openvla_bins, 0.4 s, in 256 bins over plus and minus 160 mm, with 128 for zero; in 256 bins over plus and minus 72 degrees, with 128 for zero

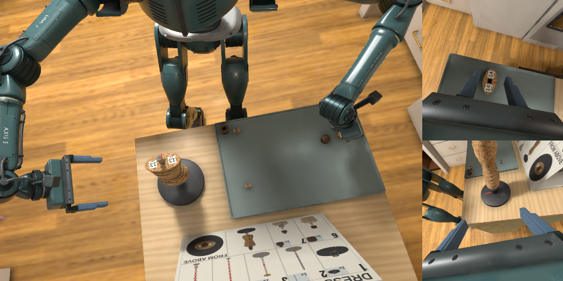R -292 108 750, 74 4 67, 25 91 -34, 110. L 430 -40 859, 61 18 78, 17 92 -34, 51. Base. Camera 900, -9 -33 -94

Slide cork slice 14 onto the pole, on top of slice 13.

128 128 128 128 128 128 255 128 129 133 128 128 128 118 128 128 128
